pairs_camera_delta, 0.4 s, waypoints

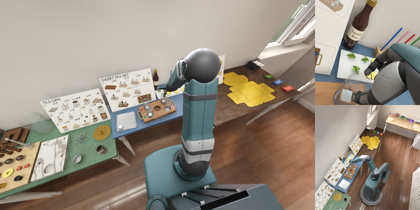R 58 -96 886, -17 58 80, 12 -79 60, 24, tips 15 20 125, 15 74 126, 7 43 72. Base. Head -13 53. Camera 798, 0 -61 -80

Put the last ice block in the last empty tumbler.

position x=-8 y=-21 z=-38 rotation rx=+0.0 ry=-0.4 rz=-2.2 grip=+5 thumb thumb_x=+0 thumb_y=-3 thumb_z=+0 index index_x=+0 index_y=+3 index_z=+0 middle middle_x=+0 middle_y=+0 middle_z=+2
